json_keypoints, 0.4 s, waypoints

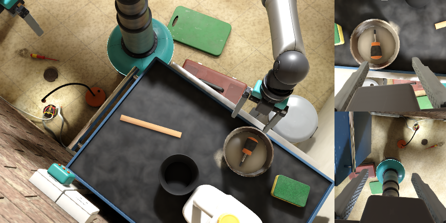R 399 41 258, 0 0 -100, 0 -100 0, 80. L 237 650 150, 33 5 -94, 16 -99 0, 80. Camera 509 584 991, -18 -15 -97, -60 80 -1
{"right": {"points": [398.5, 41.4, 377.9, 398.5, 91.4, 257.9, 398.6, -8.6, 257.9]}, "left": {"points": [197.5, 643.9, 263.2, 244.5, 601.0, 149.9, 228.6, 699.7, 150.0]}}

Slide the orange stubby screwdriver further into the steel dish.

{"done": true}
